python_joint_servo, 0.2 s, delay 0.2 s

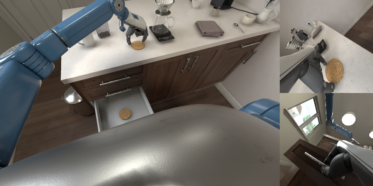R joints -30 25 -39 90 18 52 -15, 329 -49 42, 78 46 -43, 37 22 90, 0, tips 23 49 176, 24 68 177, 9 64 89, -14 61 80, -31 59 72. L joints 79 3 -75 68 80 -60 -32, 807 -246 458, 25 1 -97, -3 100 0, 51, tips 20 -17 177, 21 -116 178, 9 -62 105, -14 -57 94, -30 -55 85. Torso joints 295. Camera 121 -25 922, 51 -18 -84, -34 -94 0
right.servo_j([-0.516, 0.441, -0.672, 1.568, 0.311, 0.910, -0.270])
right.gripper.move(0.000)
right.move_thumb(0.023, 0.049, 0.176)
right.move_index(0.024, 0.068, 0.177)
right.move_middle(0.009, 0.064, 0.089)
right.move_ring(-0.014, 0.061, 0.080)
right.move_little(-0.031, 0.059, 0.072)
left.servo_j([1.387, 0.050, -1.309, 1.194, 1.392, -1.048, -0.552])
left.gripper.move(0.051)
left.move_thumb(0.020, -0.017, 0.177)
left.move_index(0.021, -0.116, 0.178)
left.move_middle(0.009, -0.062, 0.105)
left.move_ring(-0.014, -0.057, 0.094)
left.move_little(-0.030, -0.055, 0.085)
torso.move(0.295)

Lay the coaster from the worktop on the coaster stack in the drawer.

right.servo_j([-0.520, 0.447, -0.670, 1.579, 0.311, 0.902, -0.272])
right.move_thumb(0.019, 0.083, 0.162)
right.move_index(0.029, 0.040, 0.163)
right.move_ring(-0.015, 0.061, 0.079)
right.move_little(-0.030, 0.059, 0.072)
left.servo_j([1.362, 0.079, -1.294, 1.312, 1.471, -1.143, -0.423])
left.move_thumb(0.022, -0.017, 0.176)
left.move_middle(0.009, -0.062, 0.106)
